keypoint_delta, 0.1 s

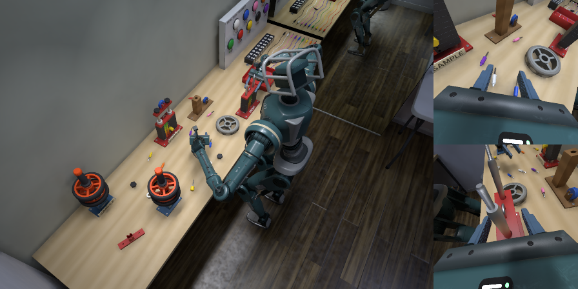R 204 1353 1420, -47 50 -73, -84 -1 54, 66. L -112 1412 1098, 1 54 84, 100 0 -1, 53. Base. Camera 1521, -1 81 59, 100 1 0

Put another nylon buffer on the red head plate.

R502498503501499500501499500 L501500496500501500500501500 B500500500
